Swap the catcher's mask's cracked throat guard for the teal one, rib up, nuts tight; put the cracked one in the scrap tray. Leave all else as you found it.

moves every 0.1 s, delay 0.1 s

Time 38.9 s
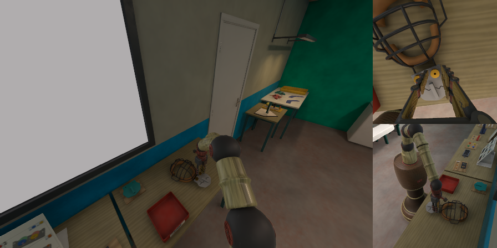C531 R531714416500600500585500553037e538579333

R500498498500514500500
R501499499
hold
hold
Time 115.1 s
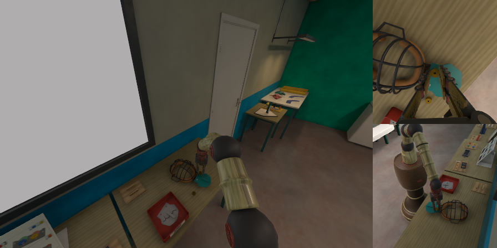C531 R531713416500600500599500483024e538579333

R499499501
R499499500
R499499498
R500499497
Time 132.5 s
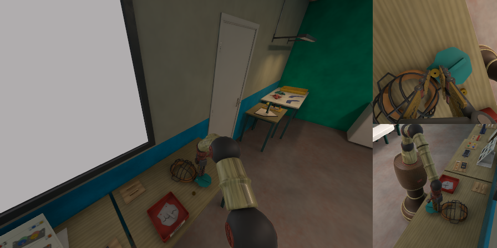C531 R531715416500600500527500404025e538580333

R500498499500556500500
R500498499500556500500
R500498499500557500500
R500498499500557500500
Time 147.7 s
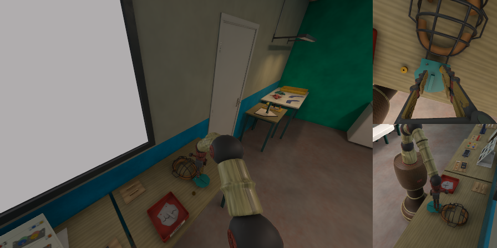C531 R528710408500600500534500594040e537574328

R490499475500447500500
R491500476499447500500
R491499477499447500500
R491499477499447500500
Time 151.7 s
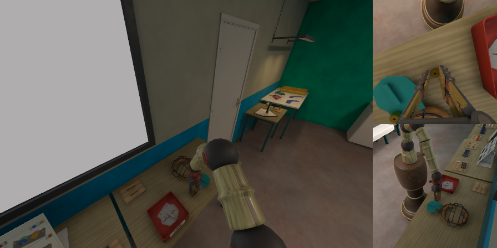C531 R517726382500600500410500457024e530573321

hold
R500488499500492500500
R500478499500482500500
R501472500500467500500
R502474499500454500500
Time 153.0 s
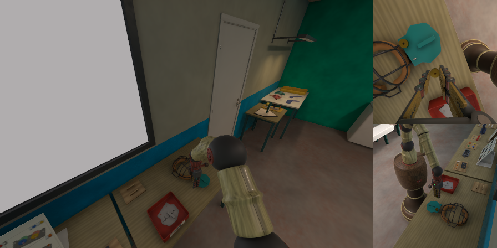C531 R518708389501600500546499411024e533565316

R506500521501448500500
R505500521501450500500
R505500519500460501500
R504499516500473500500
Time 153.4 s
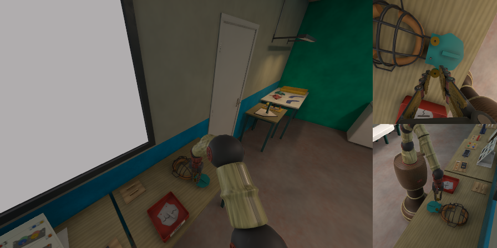C531 R520709398501600500594500466024e533569320

R503498510501487500500
hold
R501498499
R501498499500500500500
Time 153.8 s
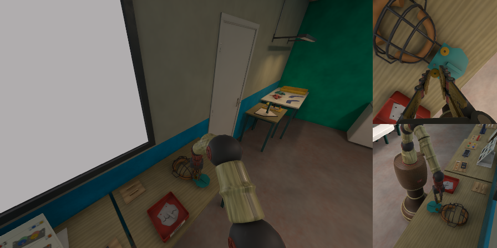C531 R521709402500600500600500490024e534571323

hold
hold
hold
hold
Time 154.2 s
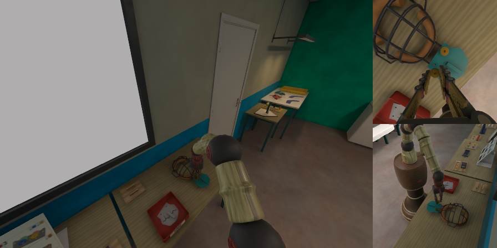C531 R521709402500600500600500490024e534571323

R500501506
R499505513
R500504511
hold
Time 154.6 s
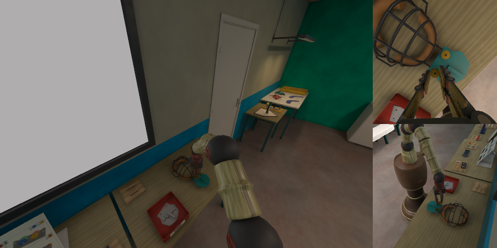C531 R521711406500600500600500490024e533573326

R501498499
hold
hold
hold
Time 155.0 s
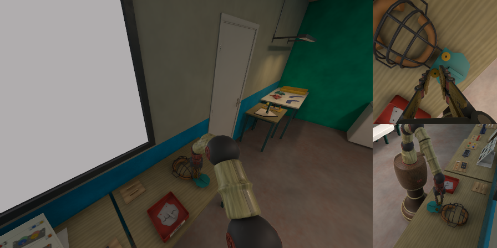C531 R521711406500600500600500490024e533574326

R500499500
hold
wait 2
R501499499
R501502499
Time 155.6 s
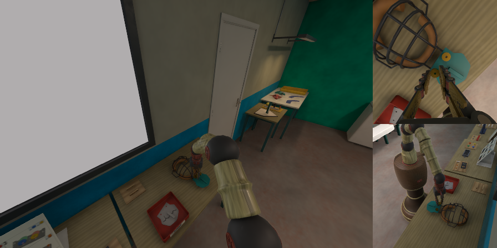C531 R521711406500600500600500490024e533574326

R501504499
R501505499
R500504499
R500504499
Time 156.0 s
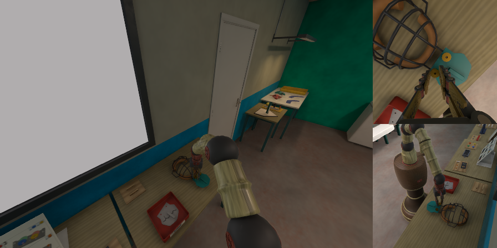C531 R521713406500600500600500490024e533575327

R500504500
R500504500
R501498499
hold
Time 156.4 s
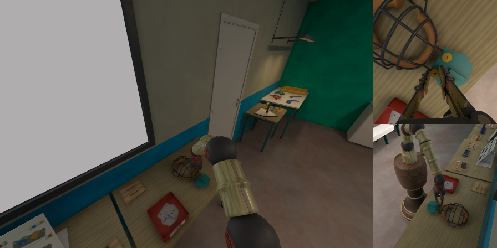C531 R521715407500600500600500490024e533576328

hold
hold
hold
hold
R501499500500522500500
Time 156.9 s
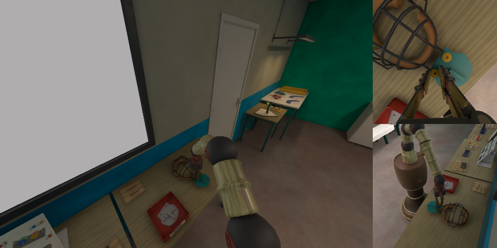C531 R521715406500600500600500490024e533576328

R501499500500545500500
R501499499500556500500
R501499499500557500500
R501499499500557500500
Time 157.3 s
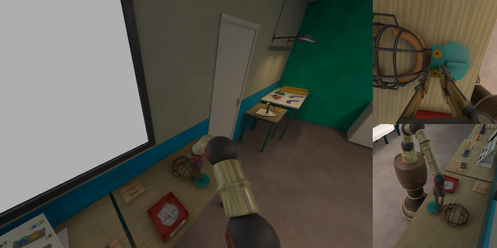C531 R521715407500600500576500435024e533576328

R501499499500557500500
R501499498500556500500
R501499498500556500500
R501499498500557500500
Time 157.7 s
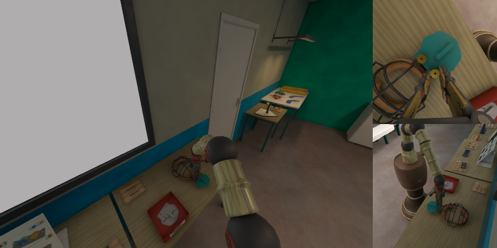C531 R521715406500600500505500400024e533576328

R501499499500557500500
R501499499500557500500
R501499499500557500500
R500499499500557500500
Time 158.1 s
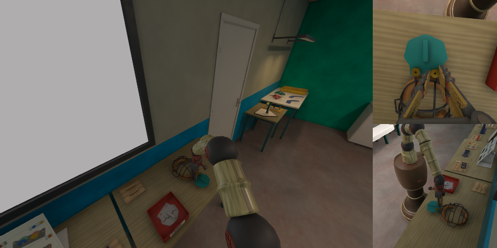C531 R521715407500600500430500429024e533576328

R500499499499556500500
R500499499499556500500
R500499499500557500500
R500499499500557500500
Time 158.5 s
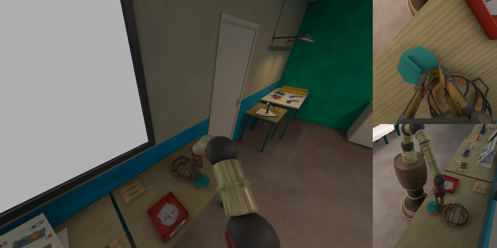C531 R521715406500600499400500502024e533576328

R500499499500557500500
R500499500500557500500
R500499500500557499500
R501499500500556499500
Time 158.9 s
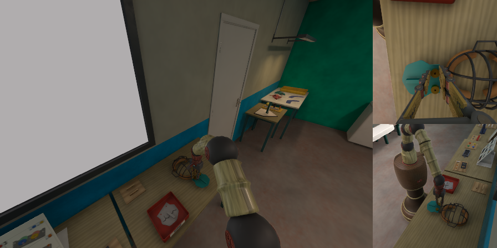C531 R521715407499600500433500574024e533576328

R501499499500556500500
R501499499500557500500
R501499500500557500500
R501499500500557500500
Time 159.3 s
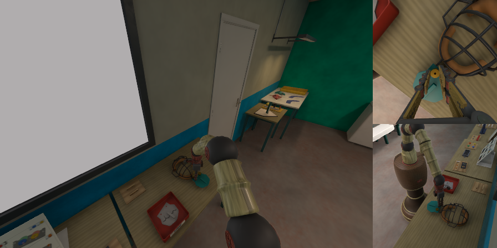C531 R521715407500600500508500600024e533576328

R501499500500557500500
R500499499500556500500
R500499499500553500513
R501499499500537500500
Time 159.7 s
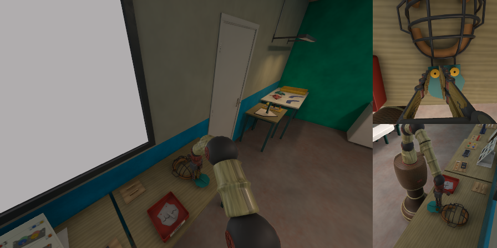C531 R521715407500600501578500563024e533576328

R501499499500519500500
hold
hold
hold
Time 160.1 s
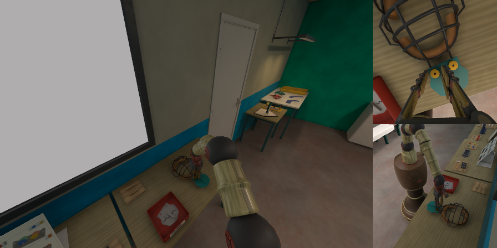C531 R521715406500600501591500541037e533576328

R501498499500500500500
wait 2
R500497499500477500500
R500496499500454500500
R501496499500444500500
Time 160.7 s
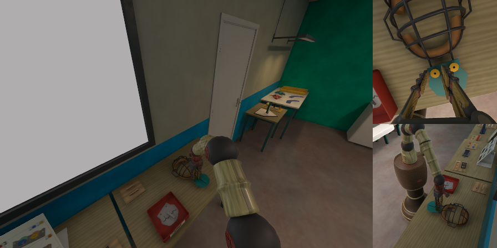C531 R521715406500600500581500559037e533576328

R501496499500443500500
R501496499500443501500
R500496499500443501500
R501497499500443500500
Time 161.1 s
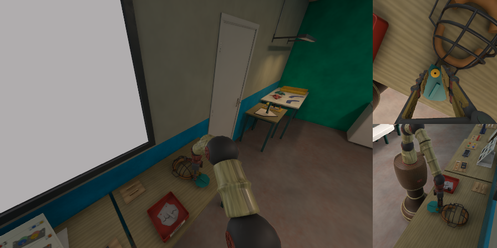C531 R521714406499600500512500599037e533575327

R501498499500443500500
R501499499500443500500
R501499499500443500500
R501498499500442500500
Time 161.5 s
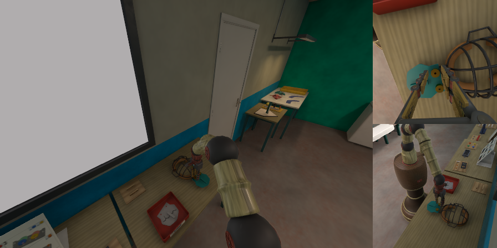C531 R521714406500600500435500576037e533575327

R501498499500443500500
R500498499500443500500
R500498499500443500500
R501499499500443500500
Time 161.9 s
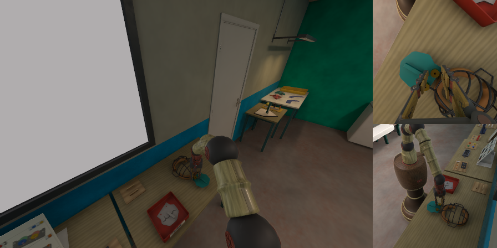C531 R521713406500600500400500504037e533575327

R501499500500443501500
R501499499500443501500
R501498499500443500500
R501498499500443500500
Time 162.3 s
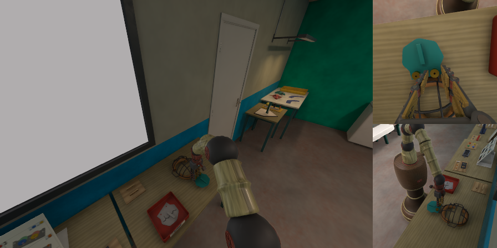C531 R521714406500600500429500430037e533575328

R500498499500443500500
R500498499500443500500
R501498499500443500500
R501499499500443501500
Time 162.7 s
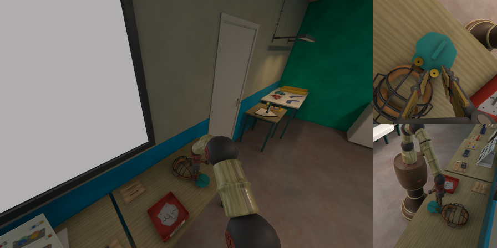C531 R521714406501600500503500400037e533575328

R501500499500443501500
R501501499500443501500
R501501499501443500485
R501501499501443500500
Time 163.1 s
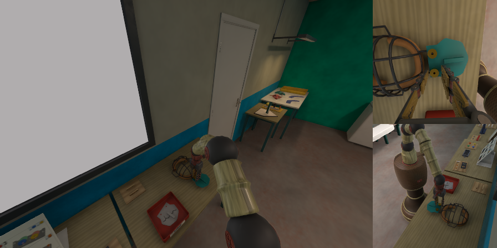C531 R521714406500600500575500434037e533576328

R500500499500446500500
R500499499500465500500
hold
hold
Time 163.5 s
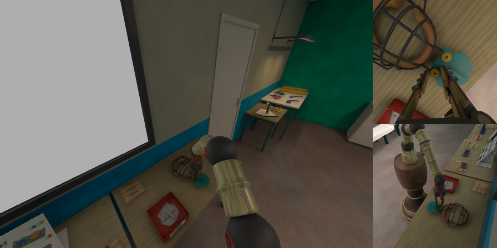C531 R521715406501600500600500490030e533576328

hold
hold
hold
R501498499500500500497
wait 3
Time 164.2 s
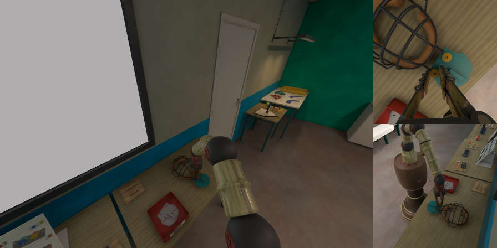C531 R521715406501600500600499490024e533576328

hold
hold
R501498499500523500500
R501498499500545500500
R502498499500556500500
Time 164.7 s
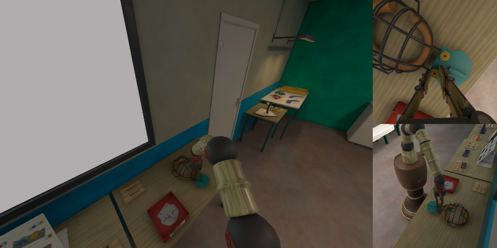C531 R521715406501600500595500469024e533576328

R502498498500556500500
R501498498500557500500
R500498499500557500500
R500498499500557500500
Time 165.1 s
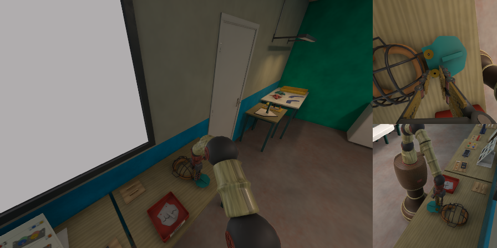C531 R521715406500600500543500410024e533576328

R501498499500557500500
R501498499500557500500
R501498499500556500500
R501498499500556500500
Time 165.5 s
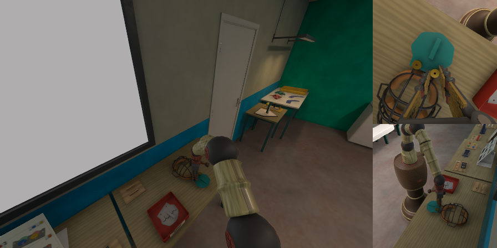C531 R521715406500600500464500407024e533576328

R501498499500557500500
R501498499500557500500
R500498499500557499500
R500498499500557499500
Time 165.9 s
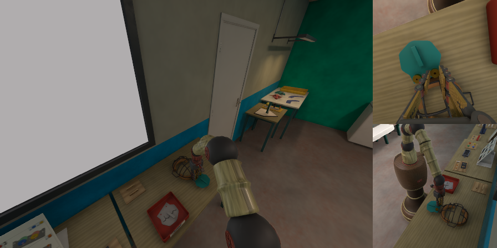C531 R521715406500600500407500462024e533576328

R500498499500556500500
R501498499500556500500
R501498499500557500500
R500498499500557500500
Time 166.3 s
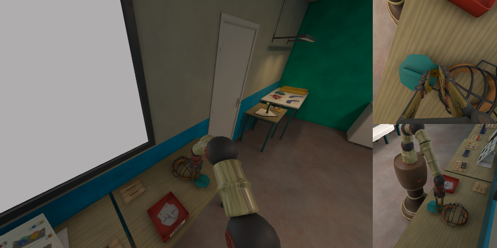C531 R521715406500600500409500541024e533576328

R500498499500557500500
R500498500500557500500
R501498500500557500500
R501498500500556500500
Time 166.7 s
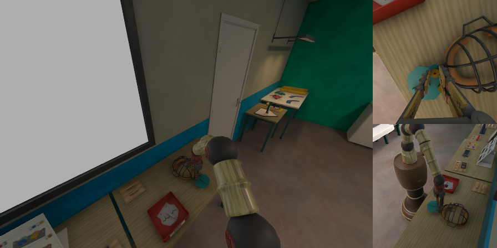C531 R521715406499600500468500595024e533576328

R501498499500556500500
R500498499500557500500
R500498499500557500500
R500498499500557500500
